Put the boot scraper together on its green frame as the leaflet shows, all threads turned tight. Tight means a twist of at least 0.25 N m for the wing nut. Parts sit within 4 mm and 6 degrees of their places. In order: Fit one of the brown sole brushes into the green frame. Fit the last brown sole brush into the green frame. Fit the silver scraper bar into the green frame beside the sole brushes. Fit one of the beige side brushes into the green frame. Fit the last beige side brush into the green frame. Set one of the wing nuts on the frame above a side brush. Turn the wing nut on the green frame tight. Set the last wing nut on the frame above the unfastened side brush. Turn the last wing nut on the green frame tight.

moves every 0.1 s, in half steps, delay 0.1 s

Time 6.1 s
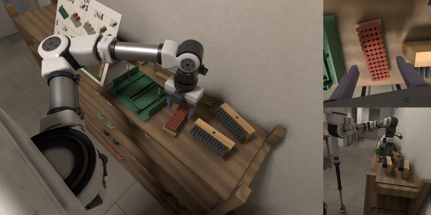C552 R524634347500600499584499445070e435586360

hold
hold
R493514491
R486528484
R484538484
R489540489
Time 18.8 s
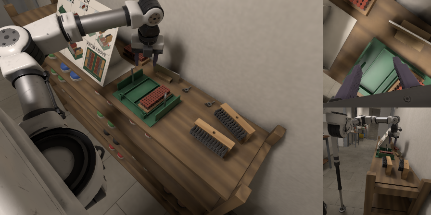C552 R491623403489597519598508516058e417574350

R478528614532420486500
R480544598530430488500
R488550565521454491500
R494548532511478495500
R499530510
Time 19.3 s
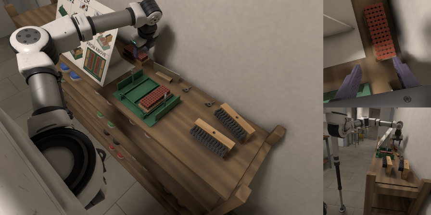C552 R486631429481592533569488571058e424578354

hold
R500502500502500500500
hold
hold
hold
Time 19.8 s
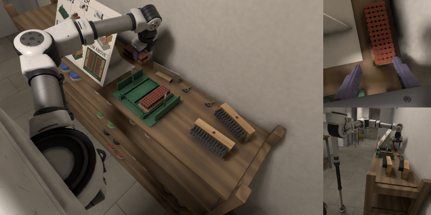C552 R486634430481592535567486573058e424580355

hold
hold
R498500502
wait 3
R496504516496502503515
R492510529493502505500
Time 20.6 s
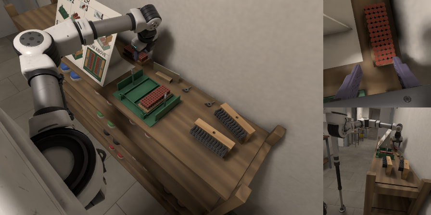C552 R485634430481592535567486573058e424580355

R494518530495500505500
R498524518498500504500
R499524508
R498524502
R500524500e496520501
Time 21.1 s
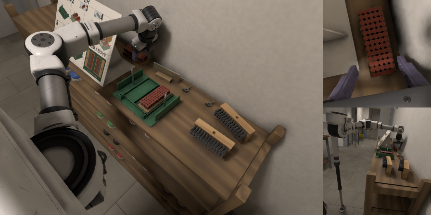C552 R484639436478592532568491573073e428582357

R500522500
hold
R500504500
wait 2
R500500500500500500460
R500500500500500500460
R500500500500500500460
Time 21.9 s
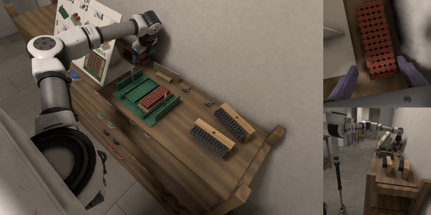C552 R484643435478592532568491573073e428585358

hold
hold
R500500500500500500460
R500500500500500500460
R500500500500500500490
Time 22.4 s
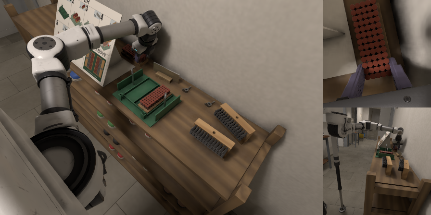C552 R484643435478592532568491573043e428585358

R500500500500500500490
R500500500500500500490
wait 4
R500476500
R500450498500502500500
R500418486498510500500
R502404468496520500500
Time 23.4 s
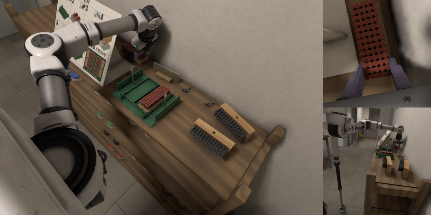C552 R484637435479592531568491572043e428583357

R506404438494538501500
R509414410492556501500
R505430390492572501500
R499444379494580501500
R483464373496586503500e407510436
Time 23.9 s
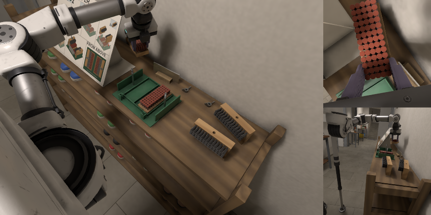C552 R486615415493594533593495535043e416572348

R472480370498588504500
R457496372500590502500
R451504375502588502500
R448512385504580500500
R450516399506572501500
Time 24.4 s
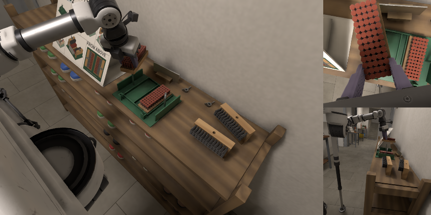C552 R477612382515594530592498460043e392580328

R461514425508554499500
R474510448506536499500
R487506474502520500500
R495504491500508500500
hold
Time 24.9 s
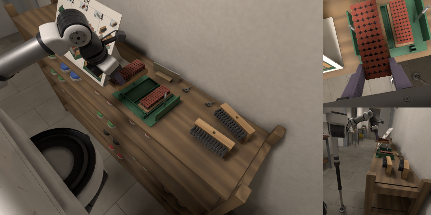C552 R470615368525593526571501430043e381594312

hold
R513514512504500500500
R527532525506500501500
R540550535508500501500
R542558539510500501500
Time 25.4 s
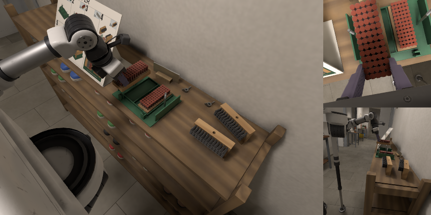C552 R473620371525593529571503430043e382595315

R536564533510500501500
R525566523508500501500
R513558512
R505546505
R502532500
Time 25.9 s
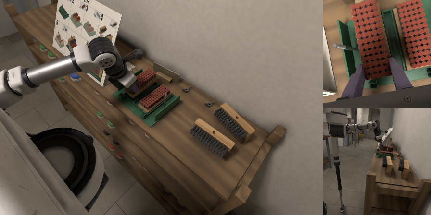C552 R480635378523591534571508430043e385601321

R500520498
R499510496
R499504494
R500506496496500500500
R500510500492500499500
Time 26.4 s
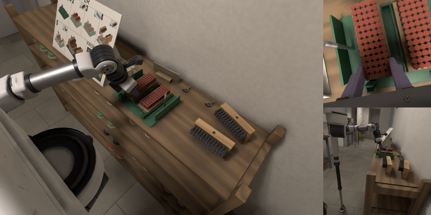C552 R480640377524591534571507430043e385604320

R500514504490500499500
R500514504490500499500
R500510502
hold
hold
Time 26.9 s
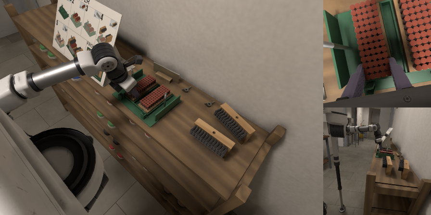C552 R480642377524593527571502430043e386605322

R500500500
hold
hold
hold
R500500500500500500515
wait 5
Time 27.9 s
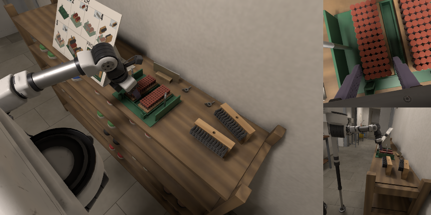C552 R480642377524593527571502430058e386605322

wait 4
R502500500
hold
hold
hold
R500480500
R500456500498498500500
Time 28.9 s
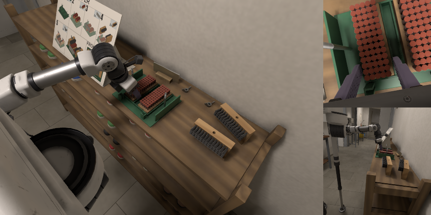C552 R480642377524593527571502430058e386605322

R505428505496490500500
R513416510490478497500
R534430522480454496500
R550456532472432495500
R564482540470418494500
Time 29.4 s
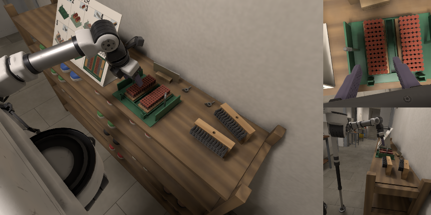C552 R483626379522594524582496443058e390593329

R563498542470416496500
R562506540472414499500
R562508540474412501500
R562510540478412501500
R561514542479412504500
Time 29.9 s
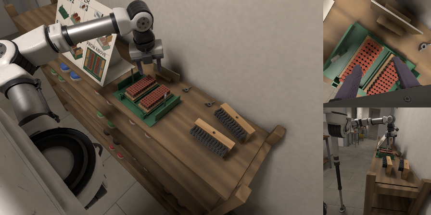C552 R499624390511599512598488517058e411581347

R559522542481414508500
R551530541485420508500
R535536530491442507500
R516536520496466503500
R503524508498486502500
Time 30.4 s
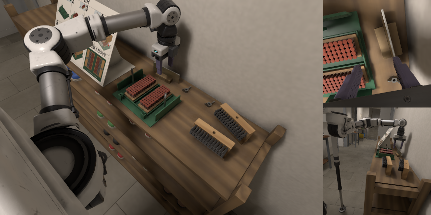C552 R512630400501600501564499577058e432579358

R500508504
hold
hold
R503510510502504496500
R504520519503504492500
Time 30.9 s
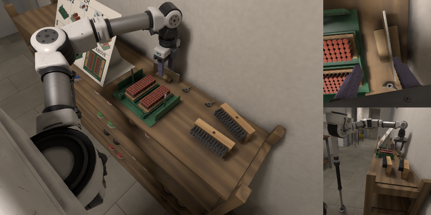C552 R513633402500600500559500581058e433580359

R502526514503504492500
R501524506
R500520500
R500518500
R500512500
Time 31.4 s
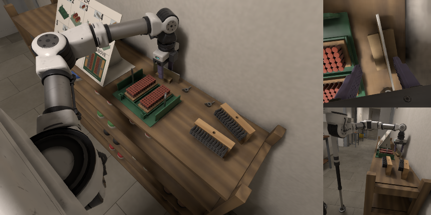C552 R514639404504600502561496579058e432584359

R500506500
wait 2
R500500500500500500460
R500500500500500500460
R500500500500500500460
R500500500500500500460
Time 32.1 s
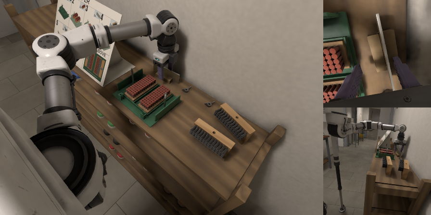C552 R514640404504600502561496579053e432584359

R500500500500500500462
hold
hold
hold
hold
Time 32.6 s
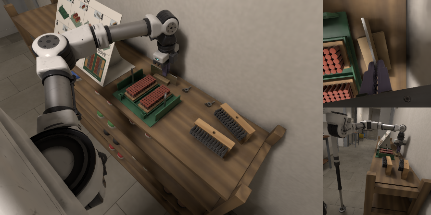C552 R514640404504600502561496579004e432584359

hold
R500476500
R498448500
R493418493
R486400480
R469398456500504502500
